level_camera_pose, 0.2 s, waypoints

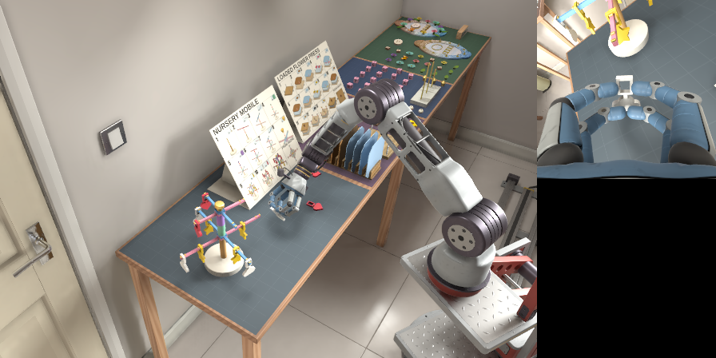R 35 1172 1207, -53 62 -57, -49 33 81, 15, tips 18 -17 131, 18 14 131, -18 8 128, -18 -9 128. Base. Camera 2047, 0 64 76, 100 0 0
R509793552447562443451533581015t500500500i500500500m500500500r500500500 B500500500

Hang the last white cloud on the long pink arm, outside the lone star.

R505791550432542440440516578001t500504498i500494497
